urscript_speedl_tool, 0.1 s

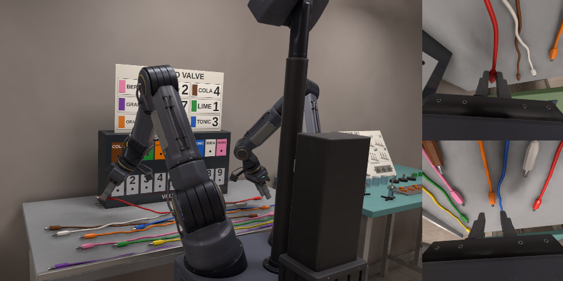R 242 412 1396, 48 85 23, -43 0 90, 29. L -346 384 1190, -53 85 1, -3 0 -100, 14. Base. Camera 475, 1 14 99, 100 -5 0

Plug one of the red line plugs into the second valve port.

speedl(in_tool([0.000, 0.000, 0.000, 0.00, 0.00, 0.00]), a=5) # right
rq_move(187) # right
speedl(in_tool([0.048, -0.078, -0.061, 0.39, 0.00, 0.61]), a=5) # left
rq_move(255) # left
set_base([0.000, 0.000, 0.00])
